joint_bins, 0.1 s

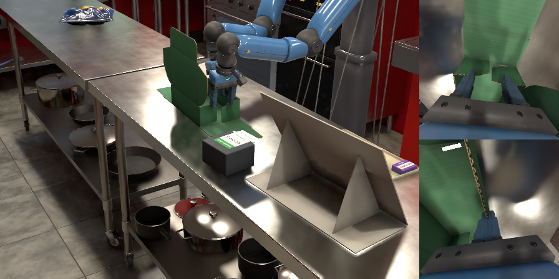R joints -20 25 81 15 -103 -63, 542 8 1034, -4 25 -97, -100 6 6, 3. L joints -5 35 68 13 -104 -86, 625 123 1054, -3 -21 -98, 100 -8 -2, 58. Torso joints 845. Base. Camera 1587 1640 1801, -46 -77 -44, -86 52 0

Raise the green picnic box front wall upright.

128 128 128 128 128 128 0 127 128 128 128 128 129 157 128 128 128 128
